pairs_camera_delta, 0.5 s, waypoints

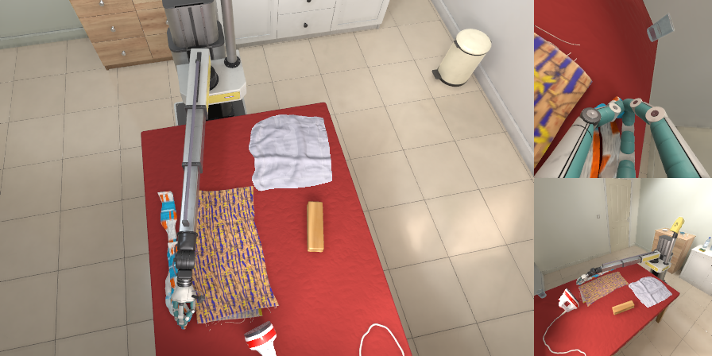R -329 561 1477, -6 100 7, -88 -2 -48, 0, tips 0 -4 147, 7 2 148, 0 9 144. Camera 1603, 1 -45 -89

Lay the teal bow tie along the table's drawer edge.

position x=+9 y=+0 z=-7 rotation rx=-1.8 ry=-0.7 rz=-1.4 grip=+37 thumb thumb_x=+0 thumb_y=+28 thumb_z=-20 index index_x=-33 index_y=-17 index_z=-30 middle middle_x=+22 middle_y=-22 middle_z=-23
